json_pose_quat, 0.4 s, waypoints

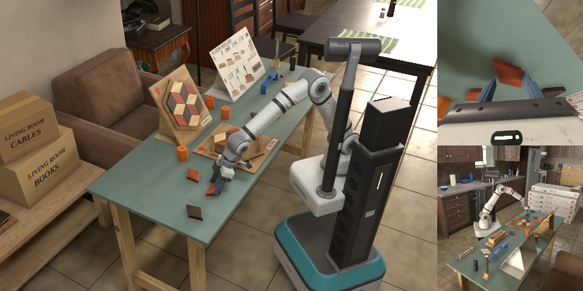R 18 637 28, 7 41 -91, -99 17 0, 62. Base. Camera -1179 1068 1179, 75 -28 -60, -35 -94 0
{"arm": {"position": [0.018, 0.637, 0.028], "rotation": [0.164, -0.629, 0.748, 0.136], "gripper": 0.062}, "base": [0.000, 0.000, 0.000]}

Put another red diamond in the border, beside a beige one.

{"arm": {"position": [0.017, 0.636, 0.027], "rotation": [0.160, -0.629, 0.749, 0.133], "gripper": 0.040}}
